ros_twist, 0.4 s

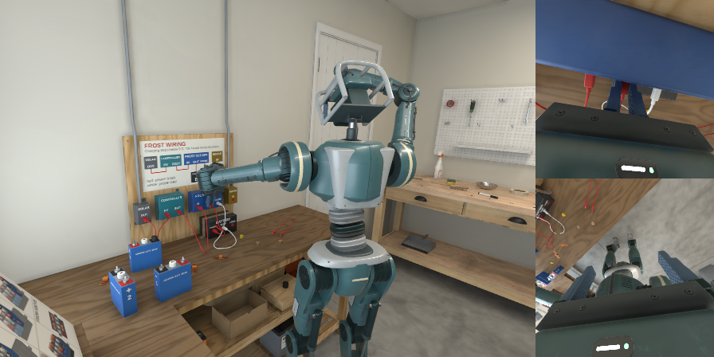R 333 -104 639, 0 0 -100, 0 -100 0, 110. L 536 476 185, 29 16 -94, 46 -89 -1, 13. Base. Camera -897 560 654, 94 -26 -22, -26 -97 3

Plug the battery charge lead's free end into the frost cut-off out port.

right_twist: {linear: {x: 0.000, y: 0.000, z: 0.000}, angular: {x: 0.00, y: 0.00, z: 0.00}}
right_gripper: {position: 0.110}
left_twist: {linear: {x: 0.001, y: 0.000, z: 0.000}, angular: {x: 0.00, y: 0.00, z: 0.00}}
left_gripper: {position: 0.000}
cmd_vel: {linear: {x: 0.000, y: 0.000}, angular: {z: 0.000}}
